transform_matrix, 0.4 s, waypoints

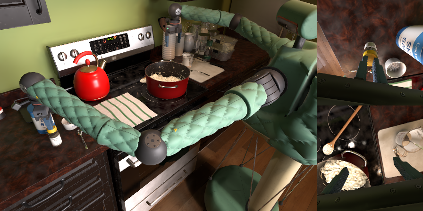R 779 54 1155, 0 0 -100, 0 -100 0, 110. L 625 969 1030, 0 0 -100, 89 -46 0, 14. Camera -168 1075 1628, 59 -56 -59, -68 -74 2
right matrix: 1.000 0.000 -0.001 0.779 0.000 -1.000 -0.002 0.054 -0.001 0.002 -1.000 1.155; gripper: 0.110
left matrix: 0.458 0.889 -0.005 0.625 0.889 -0.458 -0.003 0.969 -0.005 -0.003 -1.000 1.030; gripper: 0.014

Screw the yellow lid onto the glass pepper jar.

right matrix: 1.000 0.000 -0.001 0.778 0.000 -1.000 -0.002 0.053 -0.001 0.002 -1.000 1.155
left matrix: 0.596 0.803 -0.012 0.626 0.803 -0.597 -0.004 0.968 -0.010 -0.007 -1.000 1.005
